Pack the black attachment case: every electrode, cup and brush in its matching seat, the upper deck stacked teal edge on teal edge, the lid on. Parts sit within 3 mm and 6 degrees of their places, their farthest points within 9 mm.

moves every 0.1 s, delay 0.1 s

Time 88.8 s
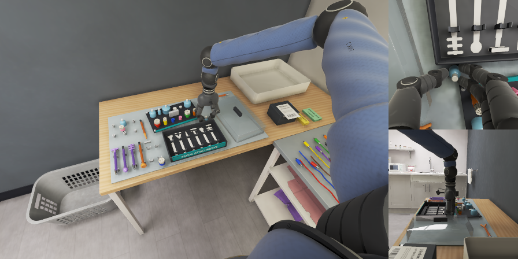C547 R519680442499600500402499479018t500479677i515519678m485519678e601544387

Rt500500499i500499500m500498500
Rt500503499i500498499m500498499
Rt500507497i500496498m500496498
R500495498e496496501
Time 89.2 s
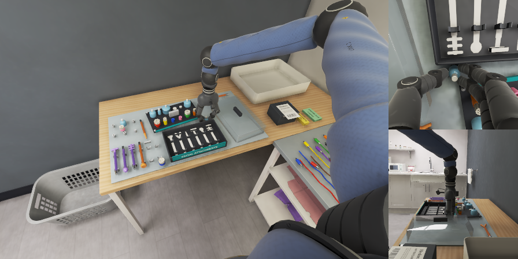C547 R519680442499600500402499479016t500479677i515518679m485518679e601544387

R500488498i500495498m500495498e499495500
R499476499e503490498
R499465499500501500500e504485497
R493463503500504500500
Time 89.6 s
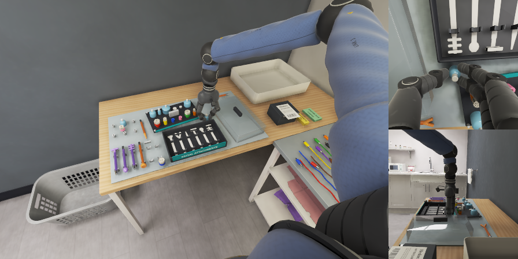C547 R519674442499600500402499479014t500481676i515518678m485517678e602541387

R485470510500510500500
R474483518500518499500
R461492527500526499500
R452498533500532500500
